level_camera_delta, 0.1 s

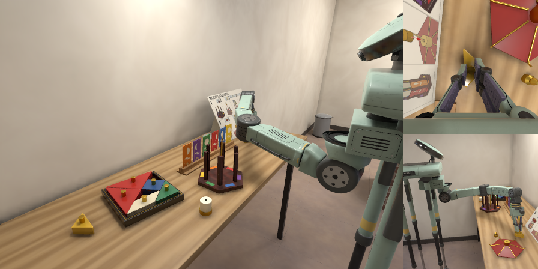R 288 465 1305, 14 95 26, 87 0 -49, 15. Base. Camera 517, 0 34 94, 100 0 0

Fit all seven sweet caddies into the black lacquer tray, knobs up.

R500489500500500500494 B500500500
